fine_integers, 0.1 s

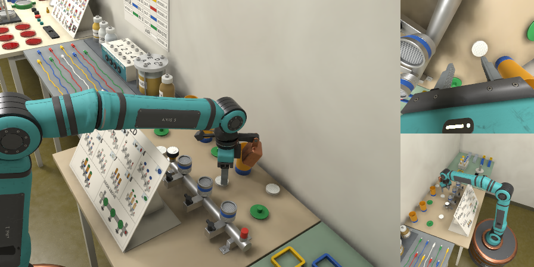R 440 -572 83, 0 -5 -100, 99 11 -1, 62. Base. Camera -437 -615 901, 79 12 -61, 19 -98 5
43999,-57229,8262,20755,23156,-585,6220,0,0,0

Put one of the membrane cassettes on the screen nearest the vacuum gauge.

47347,-56567,4735,21259,23146,-24,6220,4,6,1
